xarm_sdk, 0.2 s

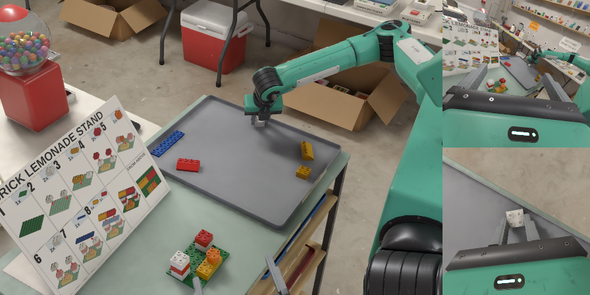R 601 -416 26, 22 -34 -92, -85 -53 -1, 30. L 326 340 328, 63 -77 -7, -75 -63 21, 110. Camera 118 803 1029, 34 -68 -65, -89 -46 1
right.set_servo_cartesian([601.2, -415.7, 25.8, -179.6, -23.6, -58.3])
right.set_gripper_position(234)
left.set_servo_cartesian([326.2, 340.4, 328.1, 108.9, -77.4, 20.9])
left.set_gripper_position(850)

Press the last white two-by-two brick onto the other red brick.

right.set_servo_cartesian([599.5, -407.3, 46.8, -179.6, -23.6, -57.8])
right.set_gripper_position(10)
left.set_servo_cartesian([326.0, 340.5, 328.1, 108.7, -77.4, 21.0])
